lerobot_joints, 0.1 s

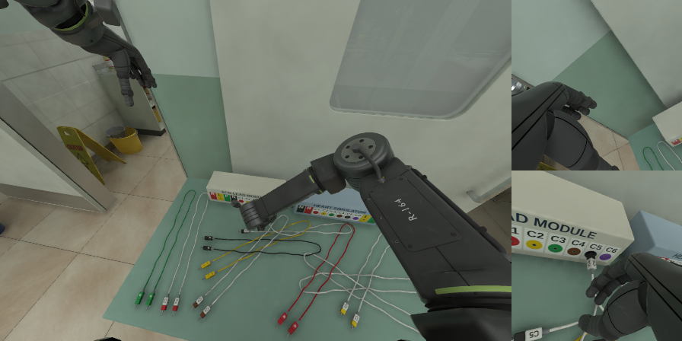R joints 91 5 -131 100 -124 70 -23, 462 -11 89, 1 21 -98, 74 -66 -13, 19, tips 12 24 105, 20 55 105, 6 55 105, -8 34 55, -18 33 49. L joints 153 50 -127 101 104 -72 43, 512 250 552, 0 0 -100, -100 0 0, 81, tips 13 10 103, 18 -89 104, 3 -90 105, -11 -90 102, -24 -88 86. Torso joints 802. Base. Camera 135 2 694, 70 0 -71, 1 -100 0
{"right_j1.pos": 90.8, "right_j2.pos": 4.8, "right_j3.pos": -131.4, "right_j4.pos": 99.9, "right_j5.pos": -124.2, "right_j6.pos": 70.1, "right_j7.pos": -22.9, "right_grip.pos": 24, "right_thumb_x.pos": 12.3, "right_thumb_y.pos": 23.6, "right_thumb_z.pos": 104.6, "right_index_x.pos": 20.1, "right_index_y.pos": 55.4, "right_index_z.pos": 105.2, "right_middle_x.pos": 5.6, "right_middle_y.pos": 55.3, "right_middle_z.pos": 104.9, "right_ring_x.pos": -8.5, "right_ring_y.pos": 33.6, "right_ring_z.pos": 55.2, "right_little_x.pos": -18.2, "right_little_y.pos": 33.0, "right_little_z.pos": 49.4, "left_j1.pos": 153.1, "left_j2.pos": 50.2, "left_j3.pos": -126.6, "left_j4.pos": 101.0, "left_j5.pos": 103.7, "left_j6.pos": -71.7, "left_j7.pos": 43.3, "left_grip.pos": 100, "left_thumb_x.pos": 12.6, "left_thumb_y.pos": 10.4, "left_thumb_z.pos": 103.3, "left_index_x.pos": 17.7, "left_index_y.pos": -89.0, "left_index_z.pos": 104.3, "left_middle_x.pos": 3.4, "left_middle_y.pos": -89.5, "left_middle_z.pos": 105.2, "left_ring_x.pos": -10.5, "left_ring_y.pos": -90.1, "left_ring_z.pos": 102.1, "left_little_x.pos": -23.7, "left_little_y.pos": -87.9, "left_little_z.pos": 85.7, "t1.pos": 801.6, "forward.pos": 0.0, "left.pos": 0.0, "turn_left.pos": 0.0}

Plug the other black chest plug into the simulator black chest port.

{"right_j1.pos": 89.9, "right_j2.pos": 6.4, "right_j3.pos": -131.6, "right_j4.pos": 102.4, "right_j5.pos": -132.6, "right_j6.pos": 68.5, "right_j7.pos": -30.1, "right_grip.pos": 23, "right_thumb_x.pos": 12.5, "right_thumb_y.pos": 23.6, "right_thumb_z.pos": 104.7, "right_index_x.pos": 20.0, "right_index_y.pos": 55.5, "right_index_z.pos": 105.2, "right_middle_x.pos": 5.7, "right_middle_y.pos": 55.4, "right_middle_z.pos": 105.0, "right_ring_x.pos": -8.6, "right_ring_y.pos": 33.6, "right_ring_z.pos": 54.8, "right_little_x.pos": -17.9, "right_little_y.pos": 33.1, "right_little_z.pos": 49.6, "left_j1.pos": 153.1, "left_j2.pos": 50.2, "left_j3.pos": -126.7, "left_j4.pos": 101.0, "left_j5.pos": 103.8, "left_j6.pos": -71.7, "left_j7.pos": 43.2, "left_grip.pos": 100, "left_thumb_x.pos": 12.6, "left_thumb_y.pos": 10.4, "left_thumb_z.pos": 103.3, "left_index_x.pos": 17.7, "left_index_y.pos": -89.0, "left_index_z.pos": 104.3, "left_middle_x.pos": 3.4, "left_middle_y.pos": -89.5, "left_middle_z.pos": 105.2, "left_ring_x.pos": -10.5, "left_ring_y.pos": -90.1, "left_ring_z.pos": 102.1, "left_little_x.pos": -23.7, "left_little_y.pos": -87.9, "left_little_z.pos": 85.7, "t1.pos": 801.1, "forward.pos": 0.1, "left.pos": 0.0, "turn_left.pos": 0.0}
